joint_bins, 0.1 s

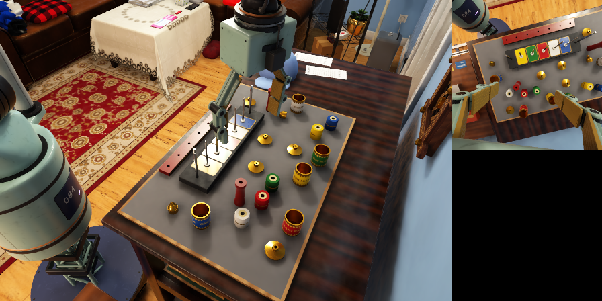R joints 2 21 111 1 48 48, 680 -23 256, -1 1 -100, 78 62 0, 152. Torso joints 186. Camera 622 -562 707, 0 70 -71, 100 0 0

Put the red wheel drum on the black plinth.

131 132 126 129 127 139 194 128
